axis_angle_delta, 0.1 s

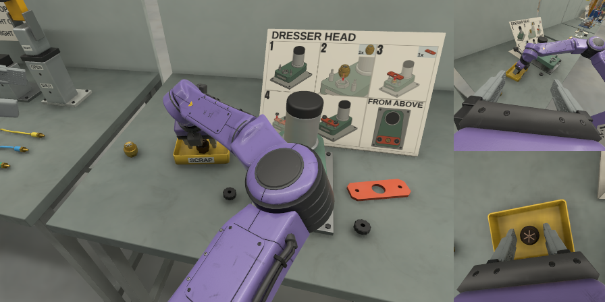R 653 -166 883, 43 4 -90, 12 -99 1, 56. L 427 70 1171, 48 -79 -38, -87 -50 -5, 94. Base. Camera 71 -366 1391, 73 16 -67, 16 -98 -7

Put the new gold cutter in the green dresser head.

right position: 0.0 0.0 0.9
left position: 0.0 0.0 0.0
base: 0.0 0.0 0.0
